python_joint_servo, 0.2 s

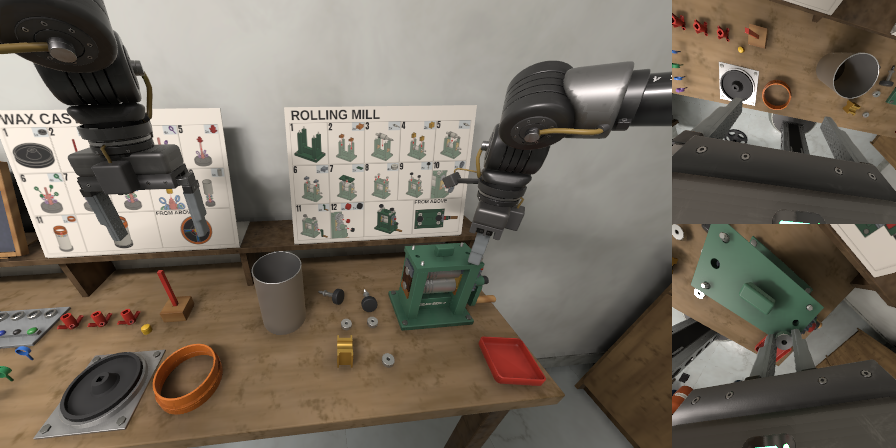R joints 138 36 -129 102 -75 35 97, 509 -327 186, 0 0 -100, 77 -64 0, 22. L joints 148 21 -126 97 -76 51 154, 486 227 293, 0 0 -100, 0 -100 0, 110. Torso joints 598. Base. Camera 140 -9 497, 85 -8 -52, -10 -100 0
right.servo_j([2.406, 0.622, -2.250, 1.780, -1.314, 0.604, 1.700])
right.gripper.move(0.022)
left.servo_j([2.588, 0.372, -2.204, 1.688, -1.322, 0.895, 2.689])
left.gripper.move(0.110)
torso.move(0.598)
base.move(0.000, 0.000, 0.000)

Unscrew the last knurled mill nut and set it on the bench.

right.servo_j([2.438, 0.594, -2.324, 1.778, -1.250, 0.636, 1.124])
right.gripper.move(0.012)
left.servo_j([2.588, 0.371, -2.206, 1.685, -1.323, 0.896, 2.687])
